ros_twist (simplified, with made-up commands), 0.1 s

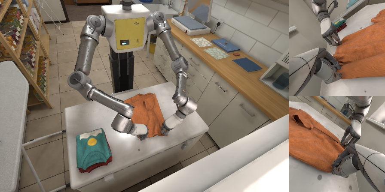R 718 -155 28, 1 3 -100, 22 98 3, 0, tips 16 39 136, 26 54 136, 7 55 136, -11 51 132. L 747 11 29, 1 -4 -100, -21 98 -4, 10, tips 16 -38 134, 24 -64 136, 6 -64 135, -11 -64 131. Base. Camera 1050 -355 829, -58 33 -74, 41 91 9

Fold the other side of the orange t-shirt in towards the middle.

right_twist: {linear: {x: 0.002, y: -0.002, z: 0.003}, angular: {x: 0.00, y: 0.00, z: 0.00}}
right_gripper: {position: 0.000}
right_thumb: {thumb_x: 0.020, thumb_y: 0.172, thumb_z: -0.082}
right_index: {index_x: -0.024, index_y: -0.093, index_z: -0.044}
right_middle: {middle_x: -0.004, middle_y: -0.055, middle_z: -0.027}
right_ring: {ring_x: 0.000, ring_y: 0.000, ring_z: 0.000}
left_twist: {linear: {x: 0.004, y: 0.003, z: -0.005}, angular: {x: 0.00, y: 0.00, z: 0.00}}
left_gripper: {position: 0.010}
left_thumb: {thumb_x: 0.000, thumb_y: 0.000, thumb_z: 0.000}
left_index: {index_x: 0.000, index_y: 0.000, index_z: 0.000}
left_middle: {middle_x: 0.000, middle_y: 0.000, middle_z: 0.000}
left_ring: {ring_x: 0.000, ring_y: 0.000, ring_z: 0.000}
cmd_vel: {linear: {x: 0.000, y: 0.000}, angular: {z: 0.00}}
